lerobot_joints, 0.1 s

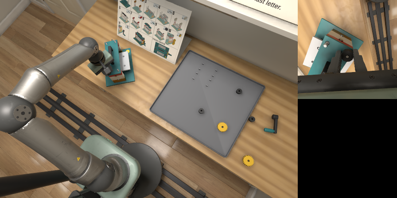R joints -75 31 -51 106 29 57 116, 431 287 137, 0 0 -100, -97 24 0, 25. Torso joints 468. Base. Camera 267 -207 958, 17 27 -95, 54 -83 -14
{"j1.pos": -75.2, "j2.pos": 31.2, "j3.pos": -50.7, "j4.pos": 106.0, "j5.pos": 28.6, "j6.pos": 56.8, "j7.pos": 116.0, "grip.pos": 23, "t1.pos": 468.2, "forward.pos": 0.0, "left.pos": 0.0, "turn_left.pos": 0.0}

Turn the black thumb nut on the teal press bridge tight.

{"j1.pos": -75.3, "j2.pos": 31.2, "j3.pos": -50.8, "j4.pos": 106.0, "j5.pos": 28.6, "j6.pos": 56.8, "j7.pos": 116.5, "grip.pos": 35, "t1.pos": 468.2, "forward.pos": 0.0, "left.pos": 0.1, "turn_left.pos": 0.0}
